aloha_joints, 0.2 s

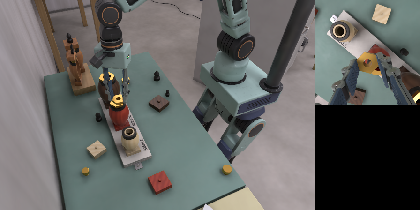R joints -6 17 -7 99 8 61 -59, 513 28 1106, 5 9 -99, 82 -58 -1, 37. Torso joints 401. Base. Camera 633 652 1673, -28 -65 -70, -92 40 0
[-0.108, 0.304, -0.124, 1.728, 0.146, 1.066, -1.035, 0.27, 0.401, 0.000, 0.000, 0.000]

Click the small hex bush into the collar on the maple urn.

[-0.177, 0.320, -0.081, 1.718, 0.131, 1.053, -0.988, 0.19, 0.401, 0.000, 0.000, 0.000]
